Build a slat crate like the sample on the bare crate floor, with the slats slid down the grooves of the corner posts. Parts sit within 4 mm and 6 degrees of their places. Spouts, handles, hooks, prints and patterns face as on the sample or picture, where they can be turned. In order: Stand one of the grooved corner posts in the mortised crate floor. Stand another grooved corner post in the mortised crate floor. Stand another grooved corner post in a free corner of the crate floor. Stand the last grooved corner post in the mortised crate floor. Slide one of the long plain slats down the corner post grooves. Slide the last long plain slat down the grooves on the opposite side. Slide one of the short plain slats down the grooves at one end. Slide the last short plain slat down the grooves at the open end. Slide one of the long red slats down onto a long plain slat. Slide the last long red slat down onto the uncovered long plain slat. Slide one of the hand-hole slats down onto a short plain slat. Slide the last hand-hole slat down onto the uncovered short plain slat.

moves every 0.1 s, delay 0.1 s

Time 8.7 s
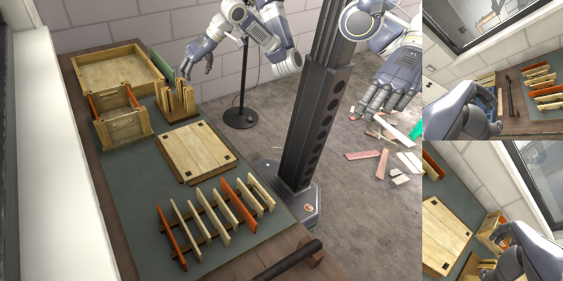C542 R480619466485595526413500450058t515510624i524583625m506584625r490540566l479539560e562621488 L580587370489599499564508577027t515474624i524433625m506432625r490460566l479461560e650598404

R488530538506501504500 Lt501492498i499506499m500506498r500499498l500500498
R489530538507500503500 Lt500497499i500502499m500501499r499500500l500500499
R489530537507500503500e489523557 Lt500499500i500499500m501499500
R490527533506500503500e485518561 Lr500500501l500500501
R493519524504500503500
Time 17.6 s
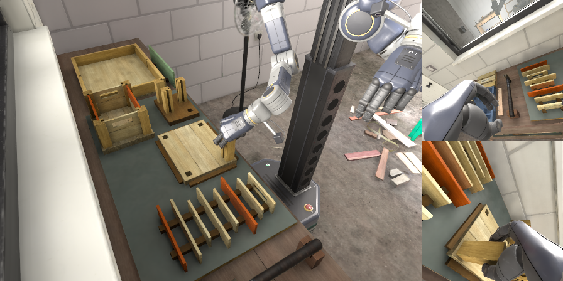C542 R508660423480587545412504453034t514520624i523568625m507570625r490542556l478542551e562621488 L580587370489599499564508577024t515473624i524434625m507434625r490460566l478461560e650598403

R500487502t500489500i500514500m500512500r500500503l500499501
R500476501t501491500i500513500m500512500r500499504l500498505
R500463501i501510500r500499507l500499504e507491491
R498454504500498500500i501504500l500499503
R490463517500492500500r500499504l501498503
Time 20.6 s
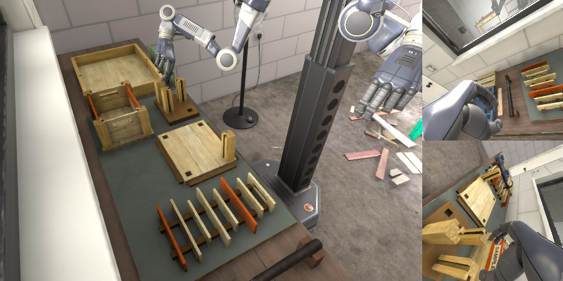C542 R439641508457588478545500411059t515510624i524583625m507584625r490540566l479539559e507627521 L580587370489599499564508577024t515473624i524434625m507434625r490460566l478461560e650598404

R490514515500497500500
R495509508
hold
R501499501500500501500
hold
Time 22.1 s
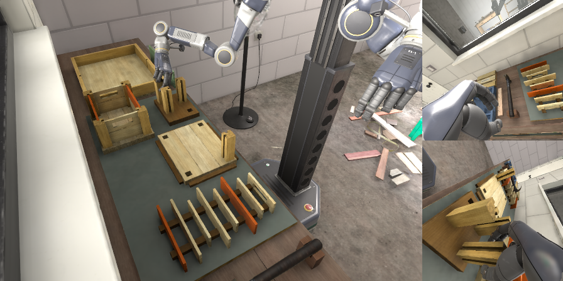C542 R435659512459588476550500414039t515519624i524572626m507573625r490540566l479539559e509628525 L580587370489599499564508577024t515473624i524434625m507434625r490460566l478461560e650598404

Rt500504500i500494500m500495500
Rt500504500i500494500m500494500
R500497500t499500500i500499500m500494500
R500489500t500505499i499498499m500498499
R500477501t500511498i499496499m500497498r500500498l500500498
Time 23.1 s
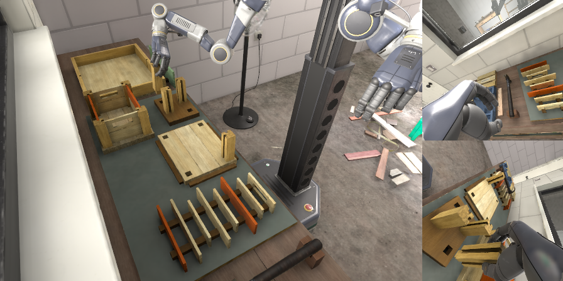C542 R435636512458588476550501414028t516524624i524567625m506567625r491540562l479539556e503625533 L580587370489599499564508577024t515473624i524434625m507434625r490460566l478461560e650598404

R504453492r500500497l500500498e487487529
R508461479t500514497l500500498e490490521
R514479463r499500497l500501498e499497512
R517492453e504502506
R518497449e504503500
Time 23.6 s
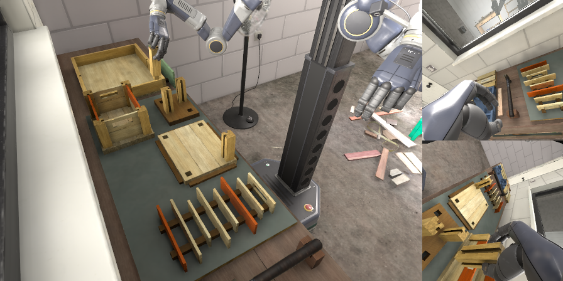C542 R439618500458588477550501414028t515524624i524567626m506567625r490540559l479540553e499621543 L579587371489599499564508577024t515473624i524434625m507434625r490460566l478461560e650598404

R518499449499500500500r500501498l500501498e503504491
R518500450
R518500450
R518500450r500502499
R518500450499500500500
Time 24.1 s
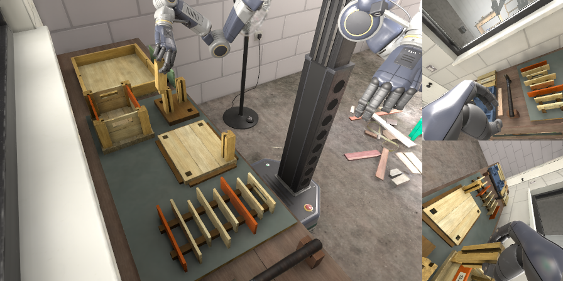C542 R450618471459588476550501414028t515524624i524567626m506567625r490541556l478541551e500623535 L580587370489599499564508577024t515473624i524434625m507434625r490460566l478461560e650598404

R518499451
R518499451
R518499451
R518499450
R518499450
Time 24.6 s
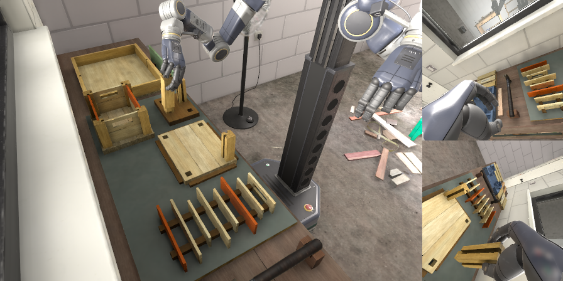C542 R460618443459588476550500413028t515524624i524567626m506567625r490542556l478541551e496620523 L580587370489599499564508577024t515473624i524434625m507434625r490460566l478461560e650598404

R518499451
R518499451
R517500452
R517502452
R514511460
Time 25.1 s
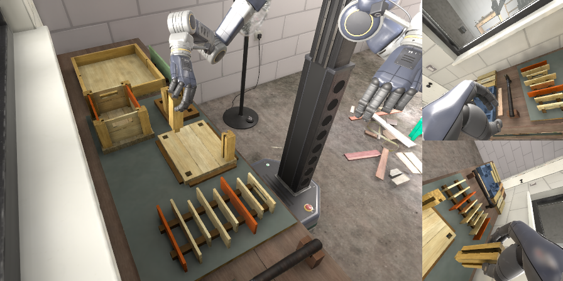C542 R470619415459588476550500413028t515524624i524567626m506567625r490542556l478541551e493614507 L580587370489599499564508577024t515473624i524434625m507434625r490460566l478461560e650598404

R510525472
R505535486
R502539497
R500540502
R499540502
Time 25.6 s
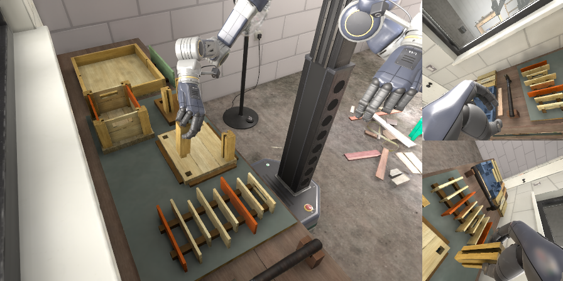C542 R475635403459588476550500413028t515524624i524567626m506567625r490542556l478541551e499618506 L580587370489599499564508577024t515473624i524434625m507434625r490460566l478461560e650598404

R500536502
R501529502
R500519502
hold
R500500501
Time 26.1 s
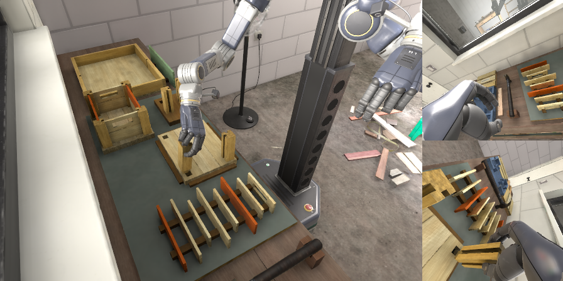C542 R474651404459588476550500413028t515524624i524567626m506567625r490542556l478541551e503622508 L580587370489599499564508577024t515473624i524434625m507434625r490460566l478461560e650598404

hold
hold
R501498500500500495500
R501497499500499490500
R501498500500499492500t499514497
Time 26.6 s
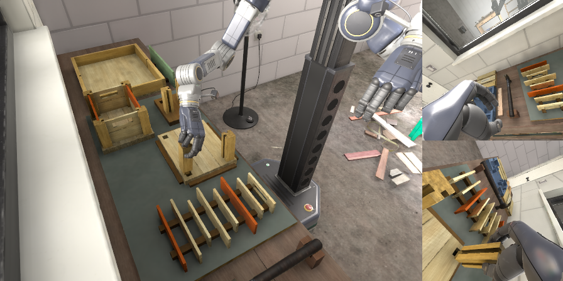C542 R475651403465591476551496414028t515524624i524567626m506567625r490542556l478541551e502621507 L580587370489599499564508577024t515473624i524434625m507434625r490460566l478461560e650598404

R501500501
R500502502
R500504502
R501505502
R501506501
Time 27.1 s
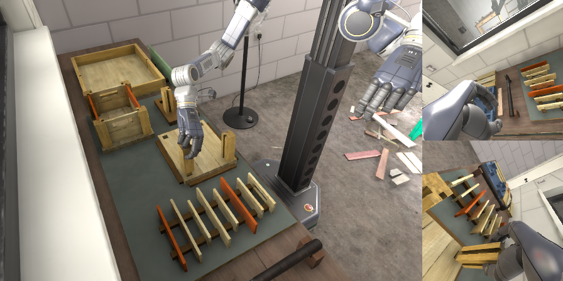C542 R475653403468592476551495414028t514524624i523566626m506567625r490542556l478541551e502621507 L580587370489599499564508577024t515473624i524434625m507434625r490460566l478461560e650598404

R500507501
R500509502
Rt503513497
hold
Rt505513497m500492497
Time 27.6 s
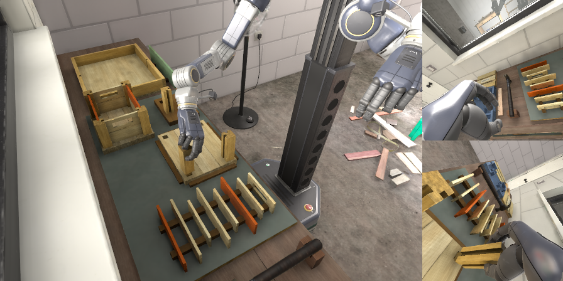C542 R475653402467591475551494414028t512524624i523566626m506568625r490542556l478541551e502621507 L580587370489599499564508577024t515473624i524434625m507434625r490460566l478461560e650598404

R500508503
R500507503
R500503503
R500498503t505513498
R500493502
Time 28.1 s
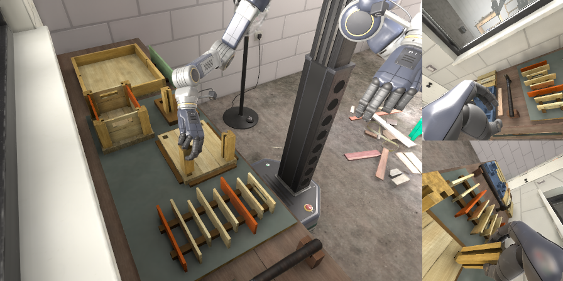C542 R475653403468592476551495414028t514524624i523566626m506567625r490542556l478541551e502621507 L580587370489599499564508577024t515473624i524434625m507434625r490460566l478461560e650598404

R500490502
R500491502
hold
hold
hold
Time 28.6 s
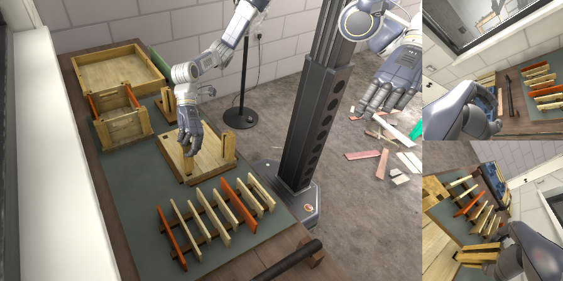C542 R475650403468592476551495414028t516523624i523566626m506566625r490542556l478541551e501620507 L580587370489599499564508577024t515473624i524434625m507434625r490460566l478461560e650598404

R501501500501499500500t500515497m500494499
R501503500
R501504501501499500500
R501505502
R501505501
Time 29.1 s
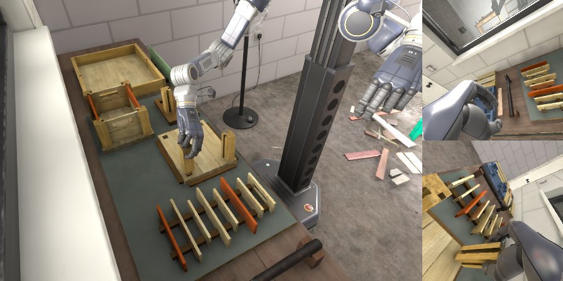C542 R475652403468592477552497415028t515524624i524566626m506566626r490542556l478541551e501620506 L580587370489599499564508577024t515473624i524434625m507434625r490460566l478461560e650598404

R501506501
R500507502
R500509502
R500509502
hold
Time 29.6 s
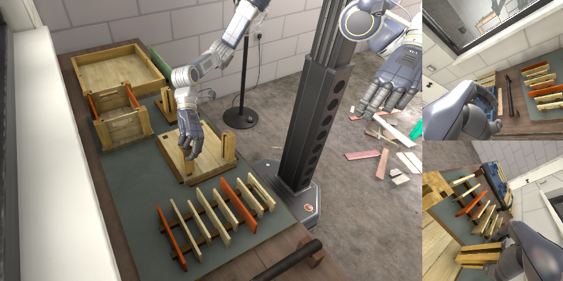C542 R475653402468592476552496415028t513524624i523566626m506567626r490542556l478541551e502620506 L580587370489599499564508577024t515473624i524434625m507434625r490460566l478461560e650598404

Rt504513497i499491497m500492497
hold
R500507503
R500503503
R500498503501500499500
R500494503
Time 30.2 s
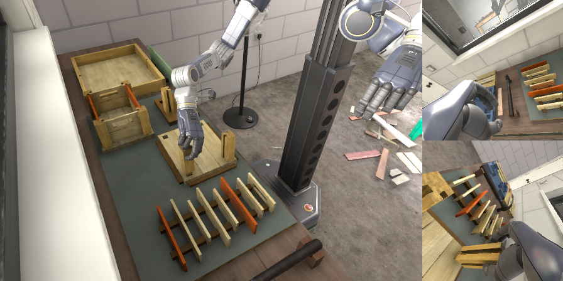C542 R475653403468592477552497415028t515523624i523566625m506566625r490542556l478541551e501620506 L580587370489599499564508577024t515473624i524434625m507434625r490460566l478461560e650598404

R500490502
R501491501t501515497i499492498m500495498
hold
hold
hold
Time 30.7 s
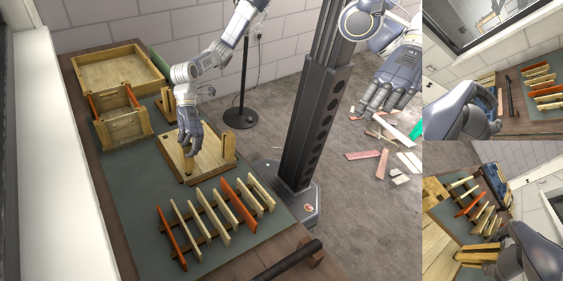C542 R475650403469592477552497415028t516523624i524566625m506566625r490542556l478541551e501619506 L580587370489599499564508577024t515473624i524434625m507434625r490460566l478461560e650598404

R500501501499500501500
R501503501499499502500
R501505501
R500505502500500501500
R501505502
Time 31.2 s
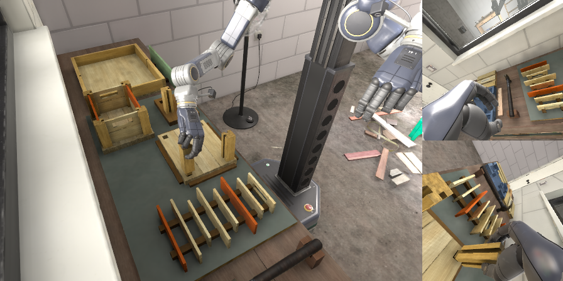C542 R475652403467591476552497415028t516523624i524566625m506566625r490542556l478541551e502620506 L580587370489599499564508577024t515473624i524434625m507434625r490460566l478461560e650598404

R501506501
R500506501t500514497
R500507502
R500507502
hold
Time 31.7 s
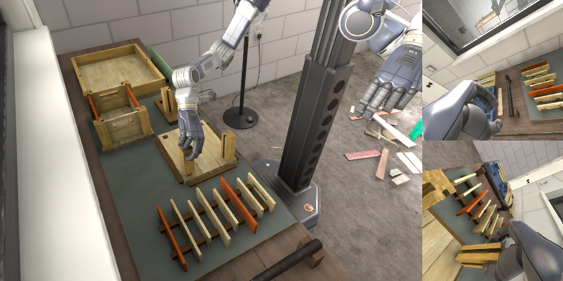C542 R475654402466591476552497415028t514523624i523566625m506566625r490542556l478541551e502621506 L580587370489599499564508577024t515473624i524434625m507434625r490460566l478461560e650598404

hold
R500510502
R501515503500501500500
R501518504
R501520504
R501523504502501499500
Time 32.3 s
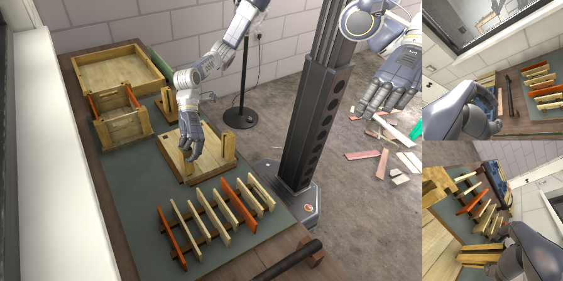C542 R475655402465590475551496414028t511524624i523566625m506567625r490542556l478541551e503621507 L580587371489599499564508577024t515473624i524434625m507434625r490460566l478461560e650598404

R501523504
R502526505
R501529505503500498500
R501528505
R501523505
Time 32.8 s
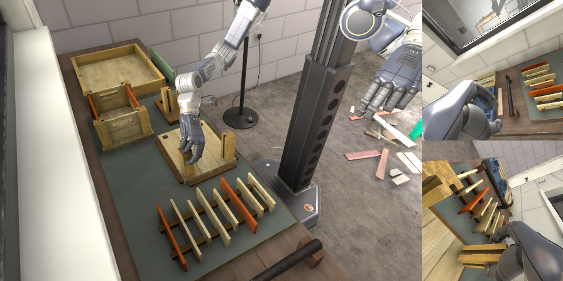C542 R475658402464590474550495413028t510524623i523566625m506567625r490543556l478541551e504622507 L581587371488599499563508577024t515473624i524434625m507434625r490460566l478461560e650598404

R500514504
R500507503
R499506503
R500506503
hold
